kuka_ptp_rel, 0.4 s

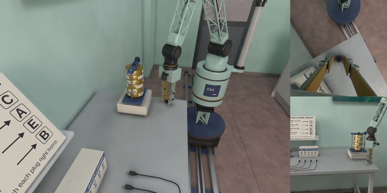R joints 38 33 127 -1 20 1, 496 -361 29, -1 0 -100, 61 79 0, 42. Torso joints 35. Base. Camera 1485 -329 701, -82 -16 -55, -19 98 0

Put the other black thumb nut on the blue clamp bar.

PTP_REL {A1 -0.02, A2 0.07, A3 0.00, A4 0.02, A5 -0.03, A6 0.00}
GRIP(12.4)
